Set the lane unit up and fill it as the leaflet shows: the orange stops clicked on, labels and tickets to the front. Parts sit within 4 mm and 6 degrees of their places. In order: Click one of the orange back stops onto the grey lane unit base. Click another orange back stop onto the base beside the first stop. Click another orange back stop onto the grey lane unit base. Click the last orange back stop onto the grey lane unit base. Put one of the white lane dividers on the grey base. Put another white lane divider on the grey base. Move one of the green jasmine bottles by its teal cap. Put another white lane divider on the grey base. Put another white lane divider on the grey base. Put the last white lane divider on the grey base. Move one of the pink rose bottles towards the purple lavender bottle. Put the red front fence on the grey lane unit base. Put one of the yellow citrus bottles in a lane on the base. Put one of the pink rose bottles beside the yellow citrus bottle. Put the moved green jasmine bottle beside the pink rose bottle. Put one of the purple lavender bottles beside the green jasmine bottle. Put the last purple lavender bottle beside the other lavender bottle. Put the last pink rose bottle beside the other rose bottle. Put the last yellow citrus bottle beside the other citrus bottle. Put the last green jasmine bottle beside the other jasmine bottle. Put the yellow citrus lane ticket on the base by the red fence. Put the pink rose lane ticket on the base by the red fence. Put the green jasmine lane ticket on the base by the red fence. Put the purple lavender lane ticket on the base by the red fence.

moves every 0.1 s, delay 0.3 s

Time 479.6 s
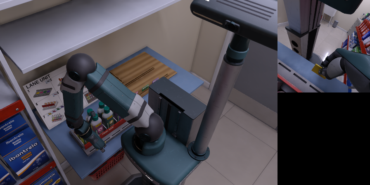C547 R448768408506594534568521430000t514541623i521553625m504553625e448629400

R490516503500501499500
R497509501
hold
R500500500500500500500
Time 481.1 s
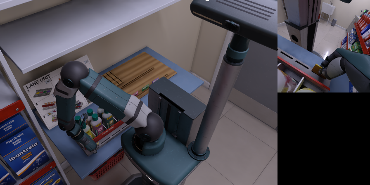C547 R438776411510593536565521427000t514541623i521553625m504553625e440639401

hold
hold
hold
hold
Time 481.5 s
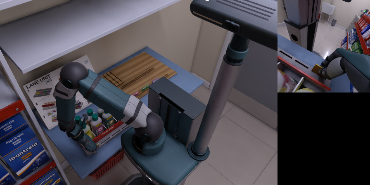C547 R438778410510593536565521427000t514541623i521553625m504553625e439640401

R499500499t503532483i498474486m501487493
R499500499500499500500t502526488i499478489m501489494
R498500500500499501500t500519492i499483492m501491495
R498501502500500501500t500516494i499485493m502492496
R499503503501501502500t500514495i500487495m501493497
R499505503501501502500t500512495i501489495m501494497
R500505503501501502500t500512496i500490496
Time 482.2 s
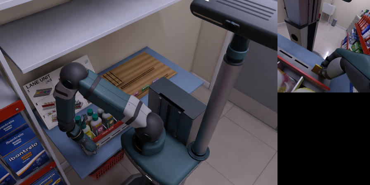C547 R438778410509593536566522428000t514540624i520553625m503553625e439640401

R500505502501501503500t500511496i500492496m501495497
R500505502i499493497m501496498
R500504501500500502500t500511497i499494498
Rm500497499
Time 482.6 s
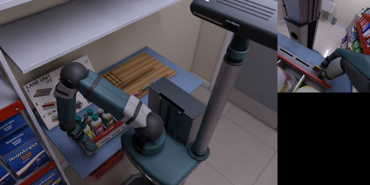C547 R437779411507593537564524427000t514538624i521551625m504553625e439641402

hold
hold
hold
hold
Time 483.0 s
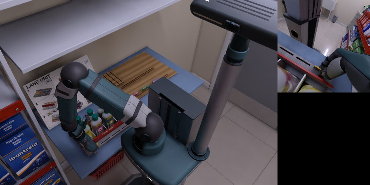C547 R438781412504593537563526427000t514537625i520552625m504553624e439641403

Rt500500499i499503500m500503500
Rt501500500m501503500
Rt500501500m501503500
Rt500501500i499503500m501503500
Rm500503500
Ri500503500
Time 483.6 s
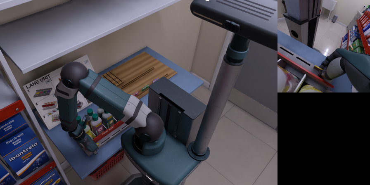C547 R438781412504593537563526427004t514536625i520554625m504556625e439641403

Ri501503500m499503500
Rm499503500
Ri501503500
Ri500503500m500503499
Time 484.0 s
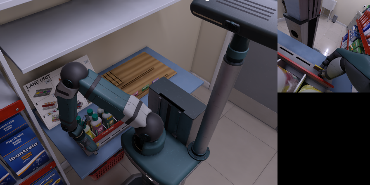C547 R437781412504593537563526427006t514537625i519557625m505559625e439641403

Ri500503500m500503499
Ri500504500
Ri500508501m500507501
hold
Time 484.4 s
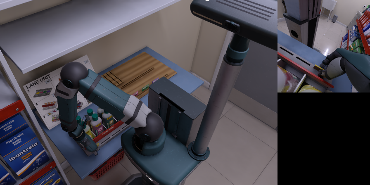C547 R437781412504593537563526427009t514537625i520561625m504562624e439641403

R500499500m500505501
R500492500
R501484499500500500500
R509476496i501501500m500501500
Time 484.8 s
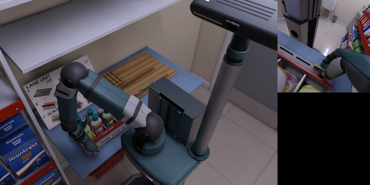C547 R437781412504593537563526427016t514537625i520568626m504569625e439641403

R517474492500499501500
R521475490500499500500i501502499
R521480490500499499500
R513488494m500501500
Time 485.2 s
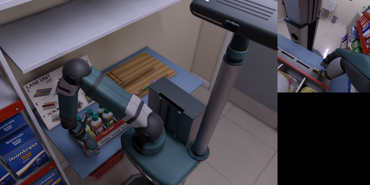C547 R440774411504593537563527427017t514537625i520569626m504570625e442636402

R505496498
hold
hold
B498500500
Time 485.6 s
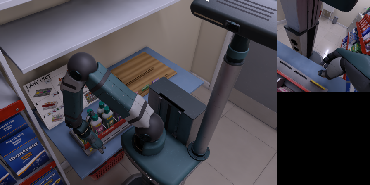C547 R447767408504593537564527428019t514537625i521571625m504571625e449627398

B492500500
B482500500
B471500500
B462500500
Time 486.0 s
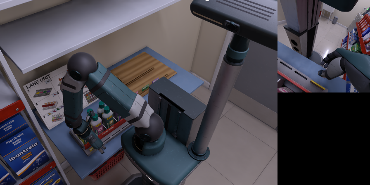C547 R447767408504593537564526428019t514537625i521571625m504571625e449627398

B454500501
B447500501
B440500501
B435500501
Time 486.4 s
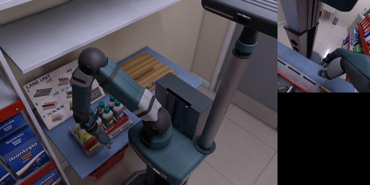C547 R456767417504593537564526428019t514537625i521571625m504571625e457627406

B431500501
B429500501
B428500500
B428500500
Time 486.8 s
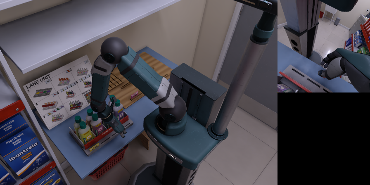C547 R474767433504593537564526428019t514537625i521571625m504571625e474627422

B429500501
B432500501
B436500501
B442500500
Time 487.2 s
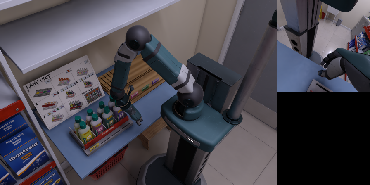C547 R496767454504593537564526428019t514537625i521571625m504571625e496627442

B449500500
B456500500
B465500501
B475500501
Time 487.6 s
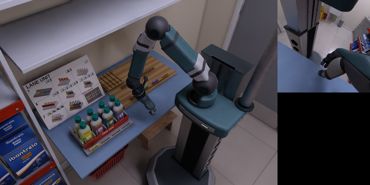C547 R515767471504593537564526428019t514537625i521571625m504571625e516627460

B485500500
B493500500
hold
hold
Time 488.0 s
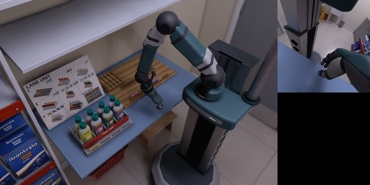C547 R525767481503593537565526428019t514537625i521571625m504571625e527627470

hold
hold
R492493507498500498500t501495500i500494501m500494501
R481488516496500495500t502498499i500499500m500500501
